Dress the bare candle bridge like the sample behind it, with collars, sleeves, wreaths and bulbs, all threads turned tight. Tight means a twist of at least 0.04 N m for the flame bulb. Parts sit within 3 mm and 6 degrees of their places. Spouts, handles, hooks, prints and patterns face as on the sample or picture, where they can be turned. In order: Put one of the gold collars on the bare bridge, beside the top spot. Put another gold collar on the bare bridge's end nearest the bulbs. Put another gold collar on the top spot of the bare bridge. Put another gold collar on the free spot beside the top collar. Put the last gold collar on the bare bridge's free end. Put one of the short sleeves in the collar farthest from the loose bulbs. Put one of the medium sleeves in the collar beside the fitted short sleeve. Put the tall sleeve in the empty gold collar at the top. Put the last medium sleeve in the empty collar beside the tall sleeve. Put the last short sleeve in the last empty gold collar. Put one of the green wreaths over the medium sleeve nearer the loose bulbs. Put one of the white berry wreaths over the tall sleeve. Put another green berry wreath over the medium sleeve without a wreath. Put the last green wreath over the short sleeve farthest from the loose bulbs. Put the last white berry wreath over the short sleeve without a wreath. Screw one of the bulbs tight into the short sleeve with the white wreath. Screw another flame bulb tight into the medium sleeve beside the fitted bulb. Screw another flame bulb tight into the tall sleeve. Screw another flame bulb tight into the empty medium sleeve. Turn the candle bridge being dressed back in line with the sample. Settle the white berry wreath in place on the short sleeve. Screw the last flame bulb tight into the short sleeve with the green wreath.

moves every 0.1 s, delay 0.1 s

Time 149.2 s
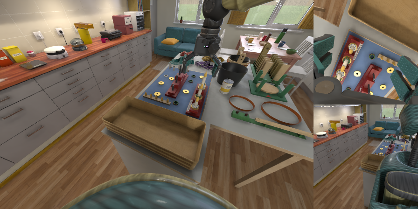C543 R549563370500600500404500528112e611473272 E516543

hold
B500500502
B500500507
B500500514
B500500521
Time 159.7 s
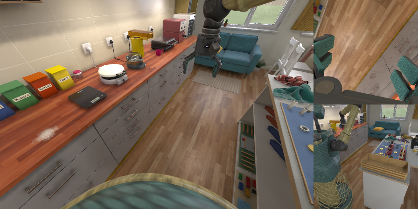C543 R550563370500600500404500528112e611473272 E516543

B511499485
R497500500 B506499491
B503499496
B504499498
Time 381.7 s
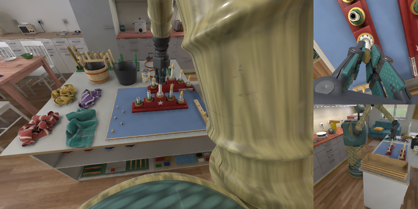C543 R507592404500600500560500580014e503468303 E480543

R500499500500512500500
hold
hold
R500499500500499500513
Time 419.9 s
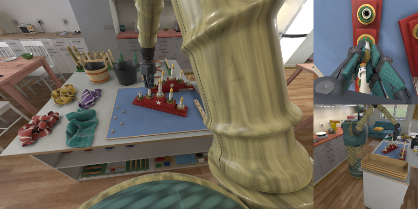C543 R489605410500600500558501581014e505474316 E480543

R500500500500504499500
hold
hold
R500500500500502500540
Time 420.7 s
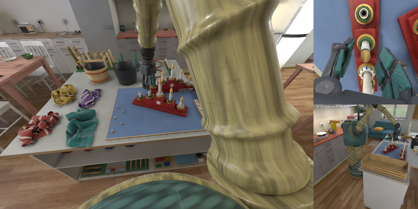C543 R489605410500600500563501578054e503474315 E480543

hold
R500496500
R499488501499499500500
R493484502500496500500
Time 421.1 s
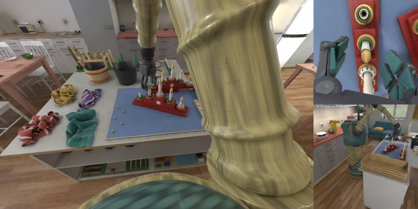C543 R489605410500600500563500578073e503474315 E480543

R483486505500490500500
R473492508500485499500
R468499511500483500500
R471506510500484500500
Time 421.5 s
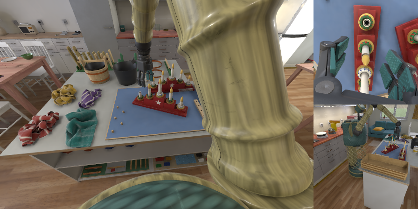C543 R482599412500600500552500585073e502474315 E480543

R476513508500486500500
R483521505500490500500e499512517
R488530503500494501500e499513519
R495537502500497501500e496515519
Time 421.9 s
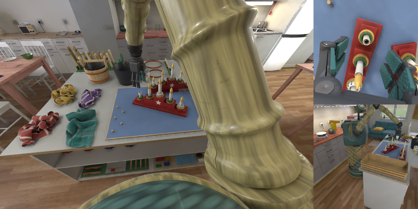C543 R472604416501600500534500594073e501479321 E480543

R498540501e493516518
R499541499e493517518
R500541499e494518518
R500538499e495518517
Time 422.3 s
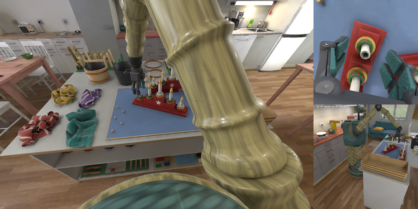C543 R470621416500600500531500595073e498486329 E480543

R500531500
R500523500
R500517500
R500513499
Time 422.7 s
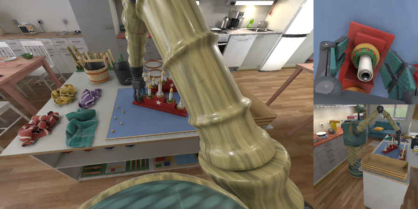C543 R471635416500600500531500595073e496492335 E480543

hold
hold
R500499500
hold
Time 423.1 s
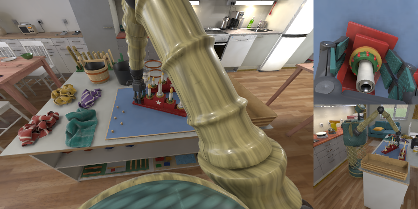C543 R471638416500600500531500595073e496494336 E480543

hold
hold
hold
R500500500
hold
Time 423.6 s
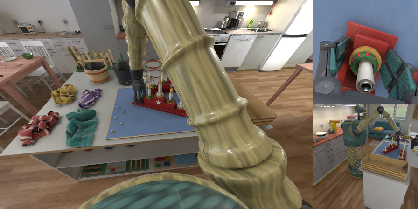C543 R471639416500600500531500595073e496494337 E480543

hold
hold
R500500500500500500478
hold
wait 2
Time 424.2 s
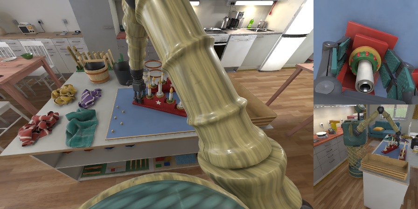C543 R471639417500600500531500595060e496494337 E480543

hold
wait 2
R500499499500500500490
R500499499500499500500
R499499498500498500500
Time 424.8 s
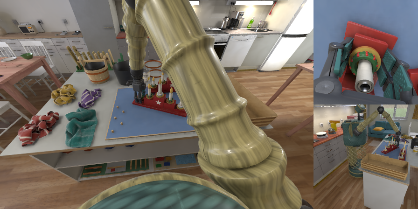C543 R471639416500600500532500595057e496494337 E480543

R499499496500496500500
R498499494500494500500
R498499492500491500500
R498499490500488500500
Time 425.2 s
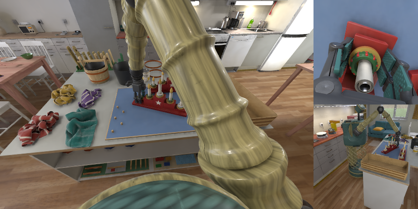C543 R470639415500600500529500596057e496494336 E480543

R498499489500487500500
R498499488500487500500
R499499488500488500500
R499499487500488500500
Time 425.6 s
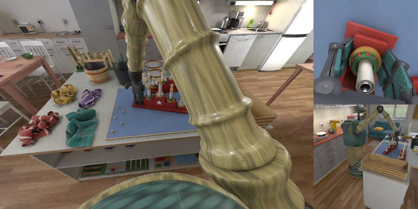C543 R469639410500600501515499599057e497492335 E480543

R499499487499488500500
R500499487499487500500
R500499487499488500500
R501499488499489499500
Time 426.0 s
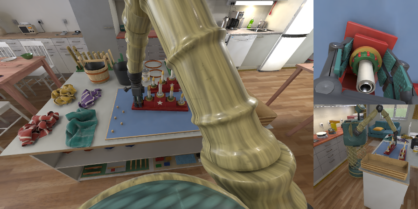C543 R469639405499600501501499600057e499489333 E480543

R501499490500490499500
R501499491499491499500
R500499493499492499500
R500499495499494499500
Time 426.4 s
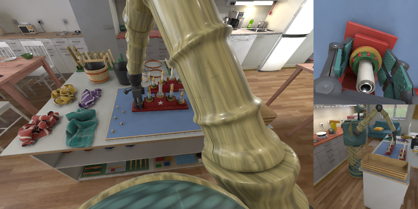C543 R469639401499600501492499600057e501487332 E480543

R500499497499495499500
hold
hold
hold
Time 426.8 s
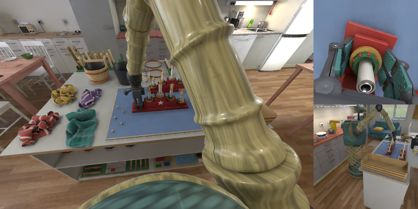C543 R469639400500600501488499599057e501487332 E480543

R500499500499498499513
hold
hold
hold
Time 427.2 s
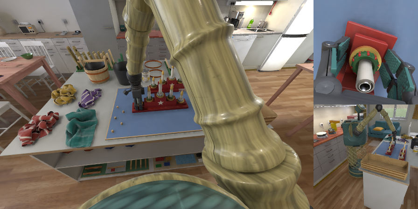C543 R469639400500600500487500599070e501487332 E480543

R500496500
R500487500500499500500e508492496
R501474500
R502461499500499500500
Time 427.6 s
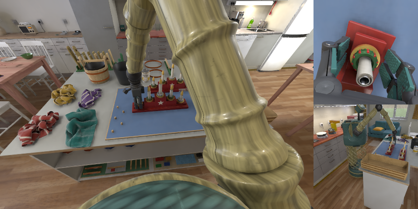C543 R470635400500600500486500599070e502485331 E480543

R502452499500497500500
R503447500500496500500
R505445501500494500500e524476478
R508446501499491500500
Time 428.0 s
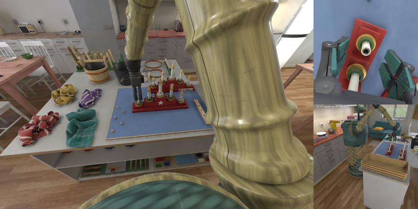C543 R471614400500600501481499598070e508476322 E480543

R511448501499487500500
R515450502500483500500
R519453502500478500500
R524460502500472500500
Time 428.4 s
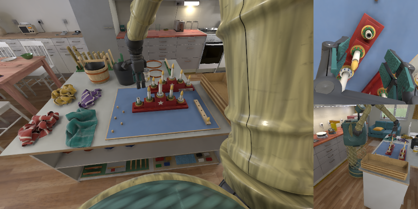C543 R476592400500600501461499592070e522467314 E480543

R528471504499468499500e552493503
R530483504499466499500
R532492504500464500500
R536496504500459500500
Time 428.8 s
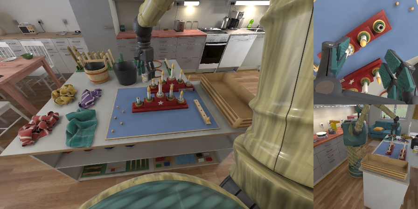C543 R488581402500600500422500563070e543463314 E480543

R538498504500456500500e563511515
R540499504500455499500e565515515
R540499504500455499500
R539498504500455500500
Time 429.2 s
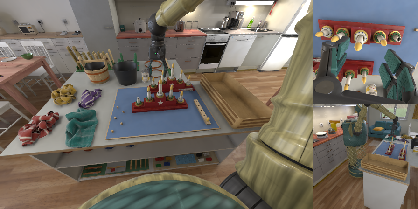C543 R505580403500600500400500503070e569467319 E480543

R538499503500455500500
R539499504500454499500e559527507
R538500505500456499500e556529507
R535502504500460499500e548528505
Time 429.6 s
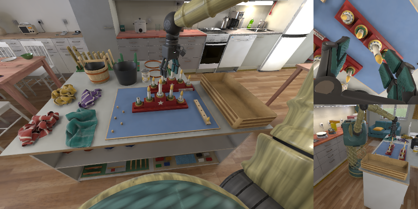C543 R522580405500600500421500439070e596477323 E480543

R532508503500463499500e541527504
R529517502500465499500e538530506
R527528503500468500500
R524539503500472500500
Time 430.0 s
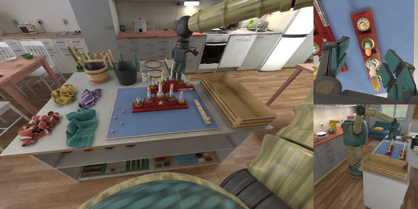C543 R536585407500600500464500407070e615490325 E480543

R519547502500478499500
R513550501500484499500e513525514
R509553500500488500500e509524516
R507554501500492500500e504521517
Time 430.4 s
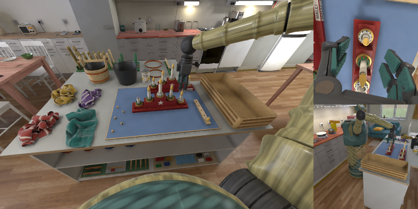C543 R544606408500600500494500400070e625502331 E480543

R505551500500495500500e499518517
R502543500501497500500e498515515
R500532500e497511512
R500524499
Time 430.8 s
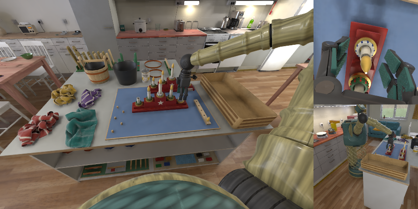C543 R545626408500600500501500400070e625510338 E480543

R500515499500500500500
R499506499
hold
hold
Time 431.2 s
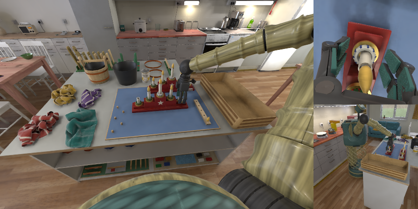C543 R545632408500600500501500400070e623512341 E480543

hold
R500500500500500500469
hold
hold
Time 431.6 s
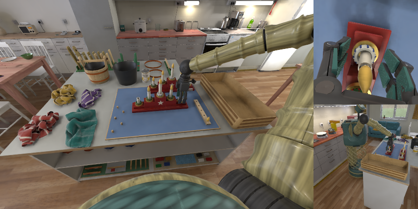C543 R545632408500600500501500400058e623512341 E480543

hold
R499500500500500500496
hold
R500499500500499500500
